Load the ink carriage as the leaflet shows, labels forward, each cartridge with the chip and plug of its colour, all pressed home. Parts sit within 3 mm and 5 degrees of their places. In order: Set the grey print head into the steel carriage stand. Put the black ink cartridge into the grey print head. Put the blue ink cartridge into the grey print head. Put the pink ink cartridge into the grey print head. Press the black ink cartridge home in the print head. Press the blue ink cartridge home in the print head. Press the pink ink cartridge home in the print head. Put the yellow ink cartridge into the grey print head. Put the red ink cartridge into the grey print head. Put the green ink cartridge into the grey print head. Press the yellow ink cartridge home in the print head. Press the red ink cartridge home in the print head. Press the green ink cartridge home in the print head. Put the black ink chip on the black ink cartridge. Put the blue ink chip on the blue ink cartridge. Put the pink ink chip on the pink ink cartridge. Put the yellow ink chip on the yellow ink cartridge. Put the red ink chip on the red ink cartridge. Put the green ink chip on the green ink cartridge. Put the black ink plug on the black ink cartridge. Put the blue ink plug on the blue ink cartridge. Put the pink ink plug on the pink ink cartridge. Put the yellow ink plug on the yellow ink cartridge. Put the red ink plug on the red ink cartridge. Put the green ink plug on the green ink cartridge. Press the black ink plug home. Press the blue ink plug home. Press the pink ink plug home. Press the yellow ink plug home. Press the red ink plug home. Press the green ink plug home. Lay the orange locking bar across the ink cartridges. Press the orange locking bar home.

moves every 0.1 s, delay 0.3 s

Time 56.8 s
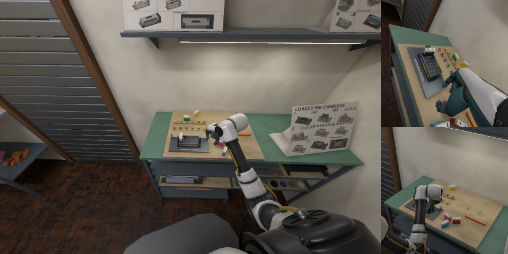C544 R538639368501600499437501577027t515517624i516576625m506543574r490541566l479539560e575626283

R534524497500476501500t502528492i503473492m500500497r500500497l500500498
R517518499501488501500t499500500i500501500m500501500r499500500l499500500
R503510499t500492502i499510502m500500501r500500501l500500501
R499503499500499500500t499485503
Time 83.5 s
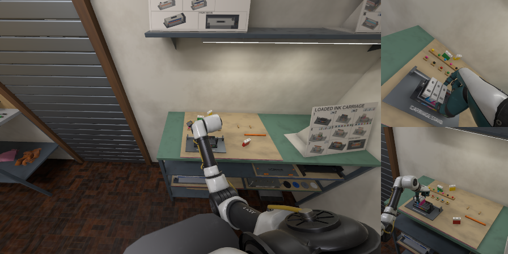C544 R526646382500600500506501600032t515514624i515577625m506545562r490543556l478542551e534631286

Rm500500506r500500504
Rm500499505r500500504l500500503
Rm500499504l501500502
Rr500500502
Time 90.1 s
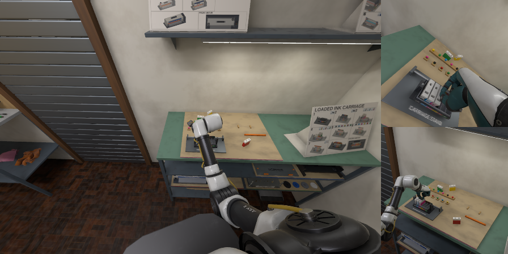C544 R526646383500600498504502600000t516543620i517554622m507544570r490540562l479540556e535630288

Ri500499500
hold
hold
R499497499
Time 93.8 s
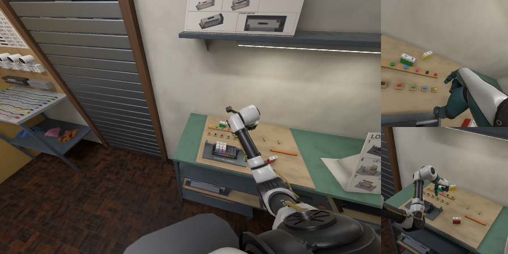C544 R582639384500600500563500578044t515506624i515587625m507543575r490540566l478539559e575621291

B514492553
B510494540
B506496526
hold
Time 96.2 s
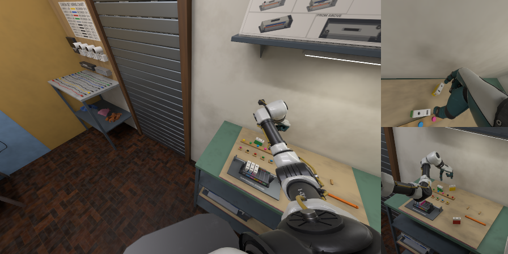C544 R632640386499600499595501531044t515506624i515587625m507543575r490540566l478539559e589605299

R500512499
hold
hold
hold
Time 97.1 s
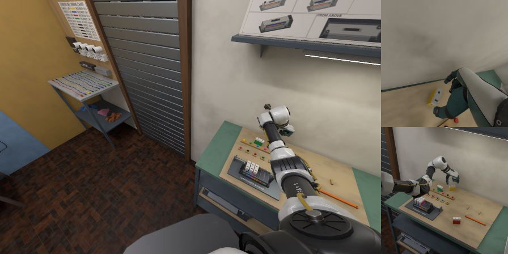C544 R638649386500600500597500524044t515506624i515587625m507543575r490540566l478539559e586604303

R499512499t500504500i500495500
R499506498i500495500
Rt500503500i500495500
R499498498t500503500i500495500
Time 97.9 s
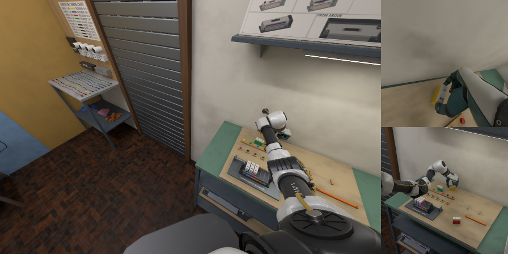C544 R638656386500600500597500524030t515515624i515576625m507543575r490540566l478539559e584605304

R499479498t501520497i502482496
R495462498500498500500t501520496i502481495m500500497r500500497l501501497
R488449498500496500500t501522495i502479495m500500497r500500497
R471450497500491500500m500500497r500500497l500500498
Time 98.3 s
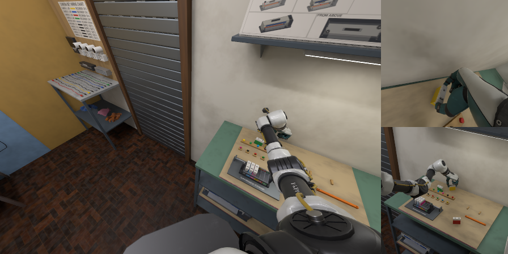C544 R638653386500600500597500523027t515516625i515574625m507543572r490540564l479539558e585605303

R454461497500486500500i503479495m500500497r500500497l500500498
R444475496499482500500m500500497r500500497l500500498
R442487497499481500500
R451496497499485501500m500500497r500501497l500501498
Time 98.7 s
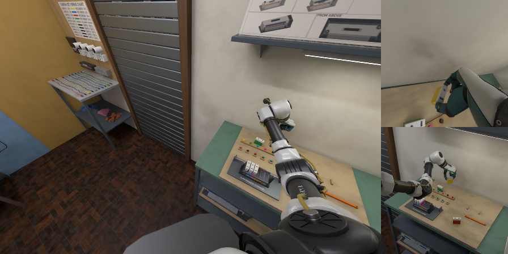C544 R627635386501600500594499534027t515517624i514574625m506544568r490540561l479540555e590605298

R472499498500491501500
R491498499
Rm500501498r499501499l500501499
hold
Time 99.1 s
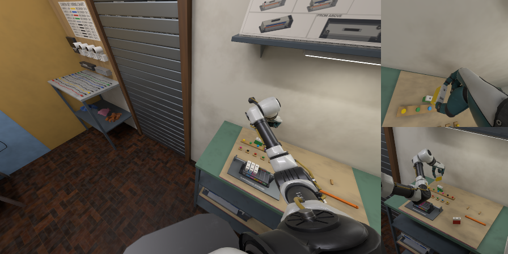C544 R610632385501600500585499552027t515517624i515574625m506544565r490541557l479541552e589610294

hold
Rr500502499l500500499
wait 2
B498501493
B493502480
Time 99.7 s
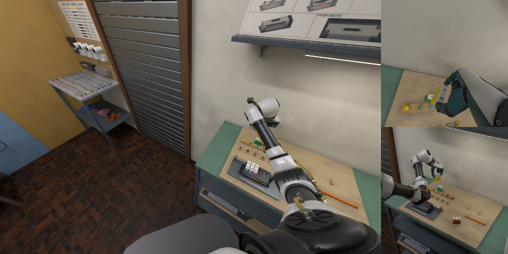C544 R609632385500600500585500553027t515517624i515574625m506545563r490543556l478542551e589610294

B488503464
B484504451
B480505439
B477506430
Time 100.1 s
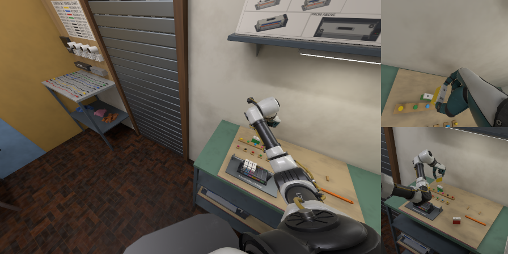C544 R609632384500600500585500553027t515517624i515574625m506545563r490543556l478542551e589610293

B476507425
B475507422
B475507423
B477506429
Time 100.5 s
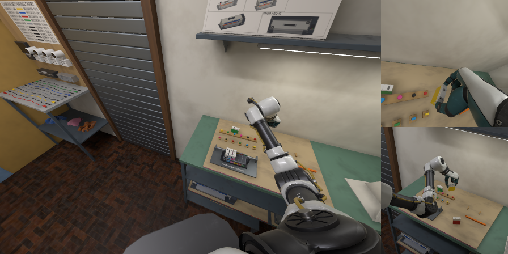C544 R609632385500600500585500553027t515517624i515574625m506545563r490543556l478542551e589610294

B479506435
B482505445
B486504457
B491502471
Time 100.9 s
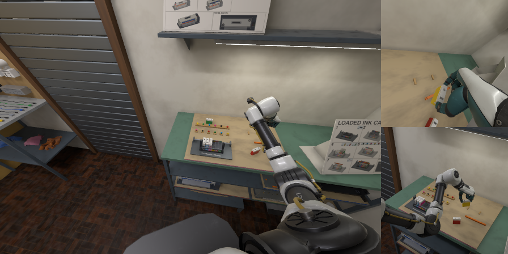C544 R609632385500600500585500553027t515517624i515574625m506545563r490543556l478542551e587610298

B496501487
hold
hold
hold
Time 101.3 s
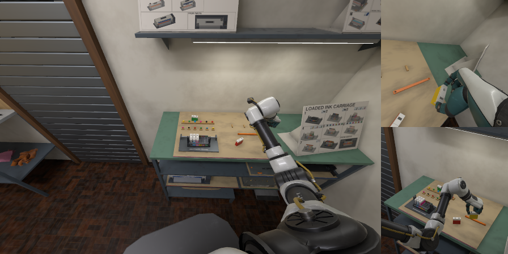C543 R609632385500600500585500553027t515517624i515574625m506545563r490543556l478542551e589610296

hold
hold
R492497498501498500500
R483498498501495500500
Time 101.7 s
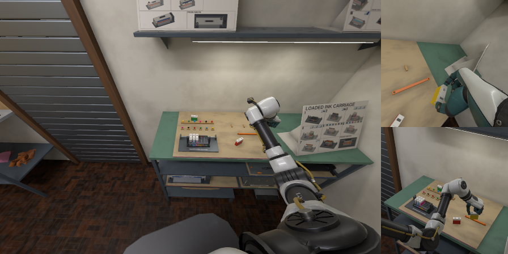C544 R609632385500600500585500553027t515517624i515574625m506545563r490543556l478542551e589610294

R470499498501491501500t502521496
R459498497502487502500
R447498496502483502500
R437498496502480502500
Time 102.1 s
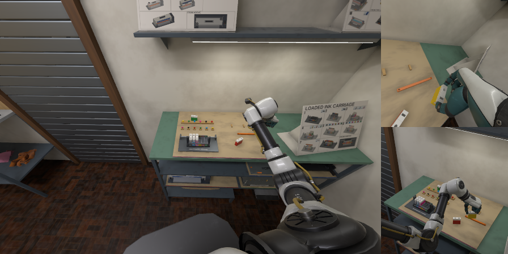C544 R603632385500600501581500559027t515517624i515574625m506545563r490543556l478542551e587612293

R430499496502478503500
R426498497503477504500
R424498497503476504500
R424498496502476504500
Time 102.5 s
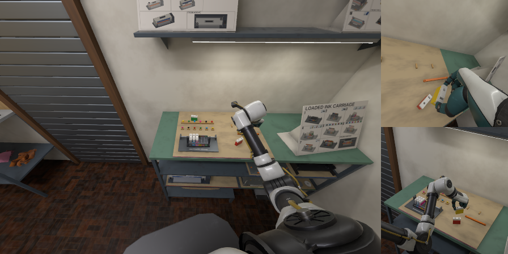C544 R582632384497600503566500575027t515517624i515574625m506545563r490543556l478542551e581618292

R426498496501476504500
R430498497501477505500
R439499497501480504500
R447499497501483504500
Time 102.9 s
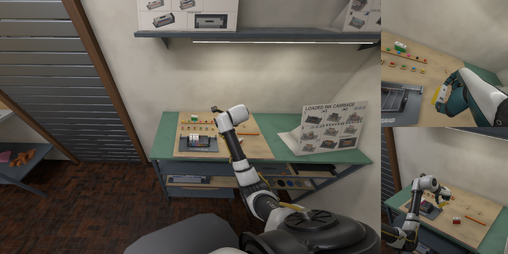C544 R551632383490599504537500593027t515517624i515574625m506545563r490543556l478542551e562627291

R458502497500487503500
R471506498500491502500
R484519499500495501500
R494528499
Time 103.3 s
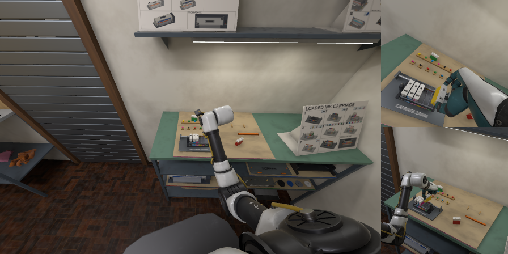C544 R526633382484599501508500600027t515517624i515574625m506545563r490543556l478542551e540629291

R499523498
hold
hold
R499498499
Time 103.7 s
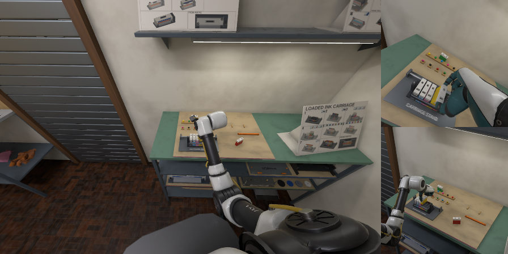C544 R522642382483599500504500600027t515517624i515574625m506545563r490543556l478542551e538631287

hold
hold
R499500501501500501500
R499503503
R499505503
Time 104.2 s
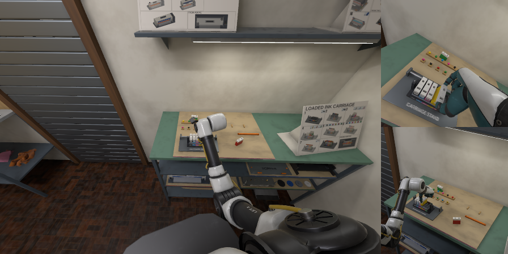C544 R522642382483599500504500600027t515517624i515574625m506545563r490543556l478542551e538631287

R499504501500501500500
R501501499
hold
R499498499500500496500
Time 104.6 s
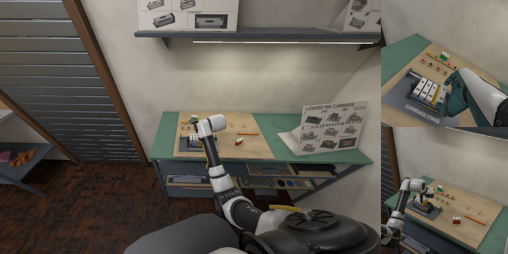C544 R521644383482598501504500600027t515517624i515574625m506545563r490543556l478542551e539631287

R496499499500500491500
R493499499500500489500
R493499499500500489500
R494501499500500491500
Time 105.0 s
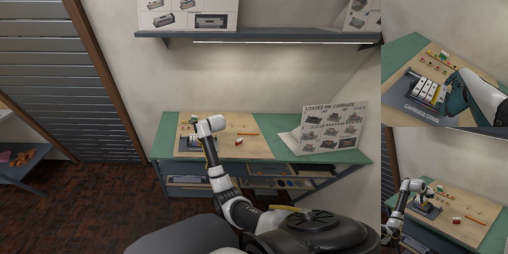C544 R521645383487599501505500600027t515517624i515574625m506545563r490543556l478542551e535631287

R496502498500500494500
R498501498
hold
hold
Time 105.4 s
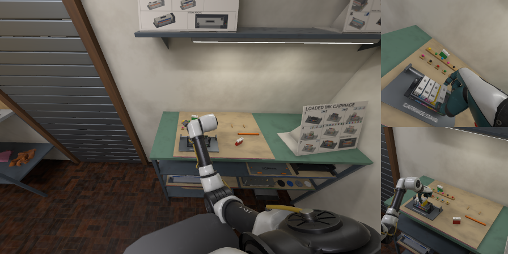C544 R520646383500600501505499600027t515517624i515574625m506545563r490543556l478542551e529629286

R499499499
Rt502516498i501484497
R499498499t501506499i501495499
Rt500499500i500501500
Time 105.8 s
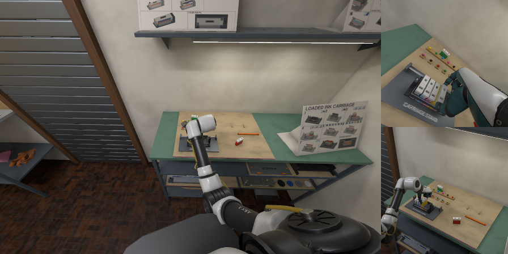C544 R520646383500600501505499600027t515517624i515574625m506545563r490543556l478542551e528629286

Rt500497500i501503500
Rt500495500i500505500
Rt500492500i500510500m500499505r500498504l501499504
Rt500495500i500507500m500500506r500499503l500499503
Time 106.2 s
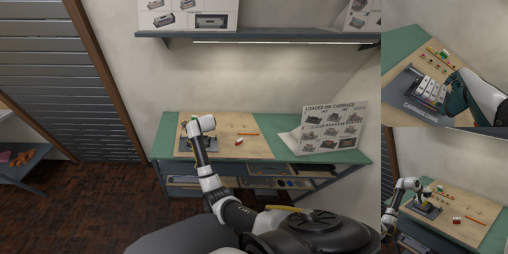C544 R520646383500600501505499600031t515515624i515576625m506545563r490543556l478542551e528629286

Rt500498500i500504500m500500506r500498507l501498505
Rm500500506r500499504l500499503
Rm500499505r500500504
Rr500500502l500500502
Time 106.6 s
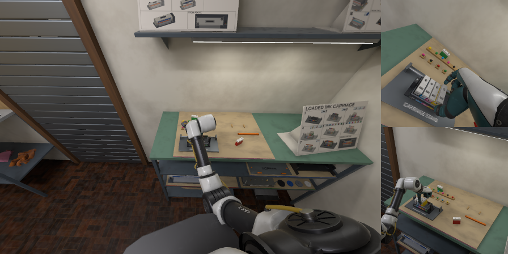C544 R520646383500600501505499600041t515509624i515584625m506544569r490542560l478540554e528629286

Rr500500502
R499497499m500500501r500500502
R499490499r500500502l501500502
R499483499r500499501
R500481499r500499501
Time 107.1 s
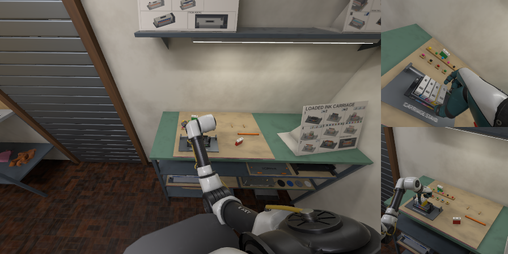C544 R520646383500600501505499600040t515509624i515585625m506543574r490541564l478539558e528629286

R500485498
R500490498499500500500
hold
hold
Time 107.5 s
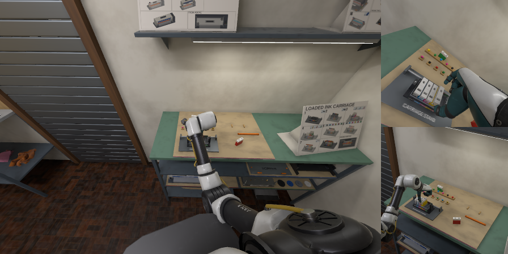C544 R520640383500600501505499600040t515509624i515585625m506543574r490540566l479539559e528628289

hold
R501498499500499500500t500512500i500488500
R506497499500498500500
R519497499501495500500t500506500i500494500
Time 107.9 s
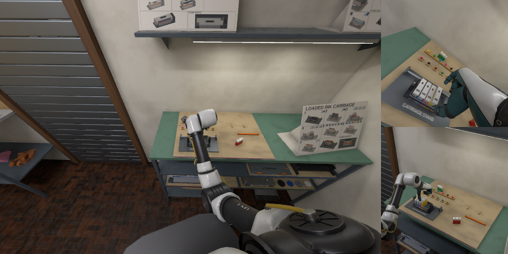C544 R520639383500600500505500600040t515509624i515585625m506543574r490540566l479539559e527628289

R534498500501491500500t501512498i501488498m500500499r500500499l500500499
R552498500500487500500t500502500i500498500m500501500r499500500l500499500
R563498500500484500500t500505499i500493499r500500499
R567497500500482500500t499497501i499504501m500500501r500500501l500500501
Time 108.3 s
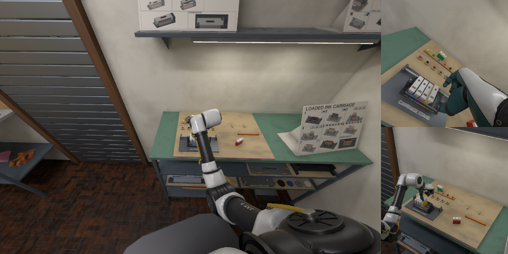C544 R528639383500600501498499600022t515520624i516572625m506543574r490540566l479539559e537629290

R565497500500482501500
R564497500500483501500
R565498499500483500500t500499500i500501500
R560503500500485500500r500500499
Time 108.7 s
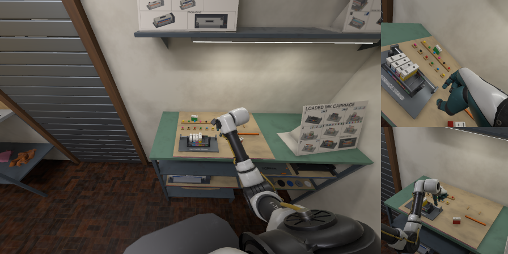C544 R553639384500600500474500596020t515522624i515571626m507544575r490540566l479539560e575623289

R549511500500488501500
R533519500500492501500
R516523500501495500500
R505519500
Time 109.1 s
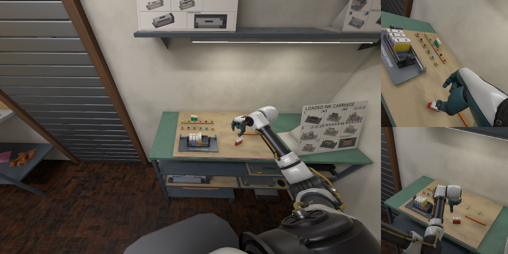C544 R577641384500600500454500589021t515521624i515572626m507543575r490540566l479539560e601606285

R500509499
hold
hold
R499500499t500501500i500498500
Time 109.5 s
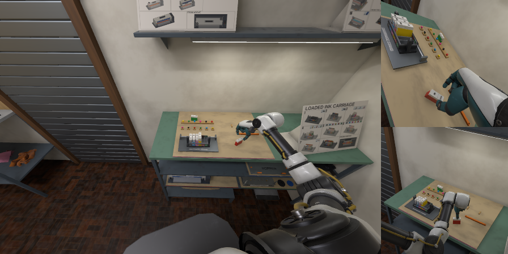C544 R582649384500600500450500586021t515521624i515572626m507543575r490540566l479539560e601606284

R499507500t500505500i500495500
R499514500i500495500
R499517499t500505500i500494500
R499515499500500500500t500504500i500494500
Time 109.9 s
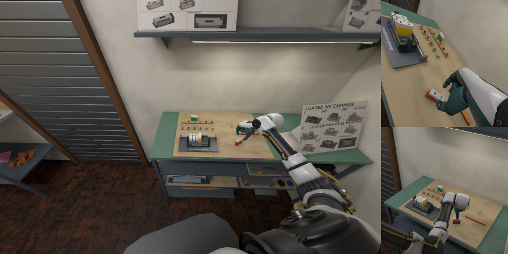C544 R582650384500600500450500587019t515523624i515570626m507543575r490540566l479539560e600607284

R499509499t500504500i500494500
Rt500504500i500494500
Rt500504500i501494500
Rt500504500i501494500
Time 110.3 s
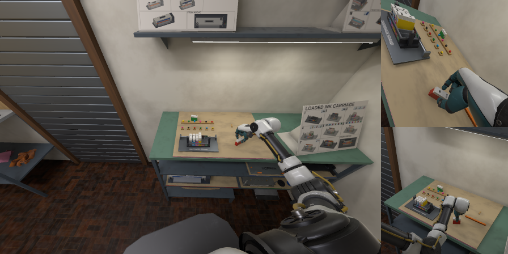C544 R582656384500600500450500587010t515528624i515564626m507543575r490540566l479539560e598609284

Rt500501499i500497499
Rt501507498i501492497m500500498r500500499l500500499
R500497499t501513496i502487495m500500497r500500497l501500497
R500495499500502500500t502517495i503485494m500500497
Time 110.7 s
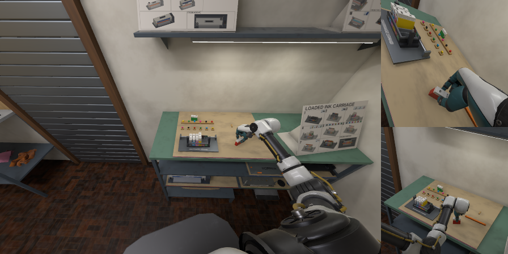C544 R582656384500600500450500587005t515531625i516559626m507543575r490540566l479539560e598610284

R499492499500511500500m500500497r500500497l501501497
R499491499500521500500m500500497r500500497l501500497
R499493499500532500500m500500497l500500498
R499496499500541500500m500500497r500500497l500500498
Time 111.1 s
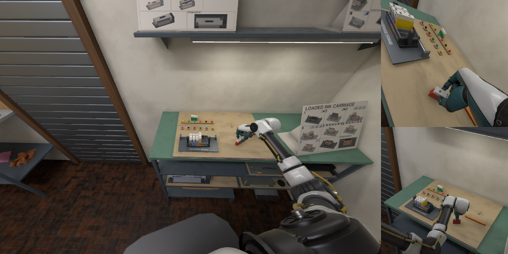C544 R582655384500600500455500589004t515531624i517557625m507544571r490540563l479539557e598610283

R499498499500540500500
R499498499500532499500m500500497r500501497l500501498
R499499499500519499500
Rm500500497l500501498
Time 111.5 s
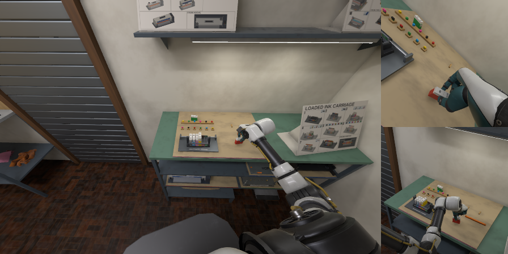C544 R582654384499600500504500600004t515531624i517557625m507544568r490540559l479540554e592617280

hold
Rm500501498r500501499
hold
R499501499
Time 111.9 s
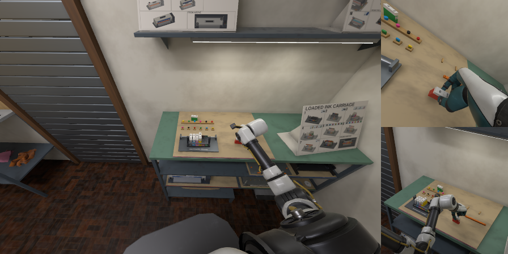C544 R582654384500600500520500598004t515531624i517557625m507544564r490541557l478541552e588620281

R499505499501500500500t503517495r499501499l500501499
R499506499
R499504499
hold
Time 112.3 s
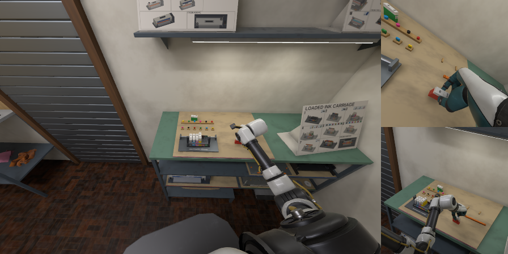C544 R582655384500600501520499598004t515532624i517557625m507545563r490542557l478541551e588620280

R499499499
hold
hold
Rt502513496i501487496m500500499r500501500
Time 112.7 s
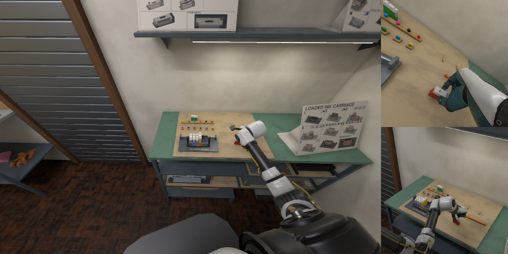C544 R582657384500600501520499598004t516532624i517558625m507545563r490542556l478542551e587621280

Rt501506498i501495498
Rt500499500i500501500m500500501r500499500
Rt500497500i500503500m500500501r500499500
Rt500495500i500504500
Rt500487500i500515500m500500502r500500503l500499503
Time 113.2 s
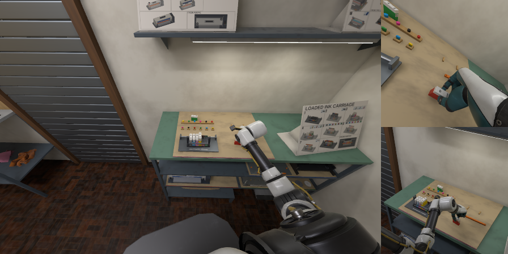C544 R582657384500600501520499598005t516532624i517558626m507545563r490543556l478542551e587621280

Rt500491500i499513500m500499506r500499503
Rm500500506r500499507l501498506
Rm500500506l501499503
Rt499500500i499500500m500499505l500500503
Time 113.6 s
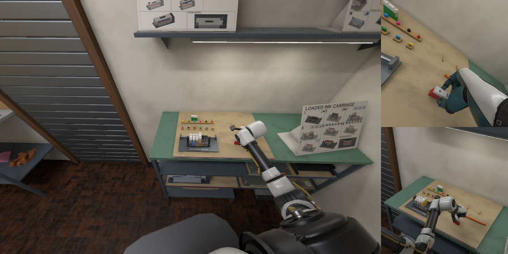C544 R582657384500600501520499598019t516523624i517568626m507545565r490542558l478541552e587621280

Rr500500502l500500502
Rr500500502
R499496499r500500502
R499488499l501500501
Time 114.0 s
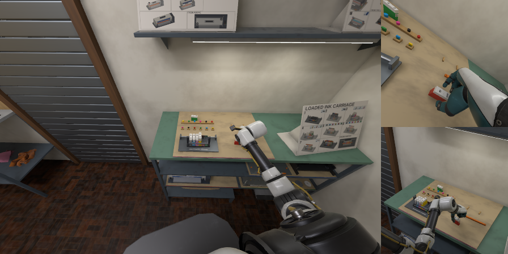C544 R582657384500600501520499598023t515520624i515573626m507543573r490541563l478540557e587621280

R499478500499500500500
R500478500
R500484500l500499501
R499493499
